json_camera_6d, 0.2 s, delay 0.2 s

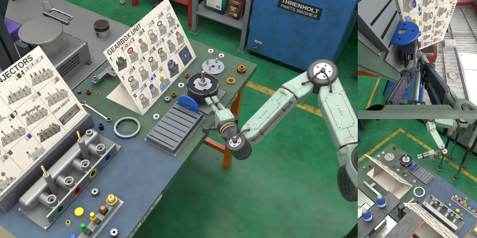R 125 -60 1410, -30 -62 72, -5 -75 -66, 13. Base. Camera 1143, -1 -64 -77
{"arm": {"position": [0.125, -0.060, 1.410], "rotation": [-0.953, 0.234, -0.195, -0.048, -0.748, -0.662], "gripper": 0.013}, "base": [0.000, 0.000, 0.000]}

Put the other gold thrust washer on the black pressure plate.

{"arm": {"position": [0.140, -0.070, 1.374], "rotation": [-0.978, 0.126, -0.169, -0.062, -0.939, -0.339], "gripper": 0.053}, "base": [0.000, 0.000, 0.000]}
